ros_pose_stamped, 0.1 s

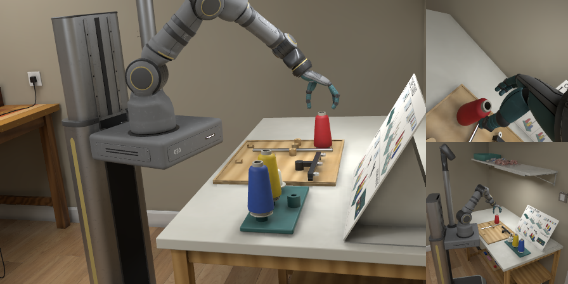R 409 392 906, 0 0 -100, 96 28 0, 63, tips 13 2 105, 17 77 105, 3 77 105. Base. Camera 1057 -1073 1246, -57 78 -26, 82 57 -9
pose: {position: {x: 0.4088, y: 0.3917, z: 0.9059}, orientation: {x: 0.598, y: 0.801, z: -0.002, w: 0.001}}
gripper: {position: 0.0625}
thumb: {thumb_x: 0.0128, thumb_y: 0.0016, thumb_z: 0.1045}
index: {index_x: 0.0174, index_y: 0.0769, index_z: 0.1054}
middle: {middle_x: 0.0031, middle_y: 0.0765, middle_z: 0.1052}
base: {forward: 0.0000, left: 0.0000, turn_left: 0.000}

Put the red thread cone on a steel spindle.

pose: {position: {x: 0.4091, y: 0.3917, z: 0.9032}, orientation: {x: 0.598, y: 0.801, z: -0.002, w: 0.001}}
gripper: {position: 0.0617}
thumb: {thumb_x: 0.0128, thumb_y: 0.0023, thumb_z: 0.1045}
index: {index_x: 0.0173, index_y: 0.0759, index_z: 0.1054}
middle: {middle_x: 0.0031, middle_y: 0.0751, middle_z: 0.1053}
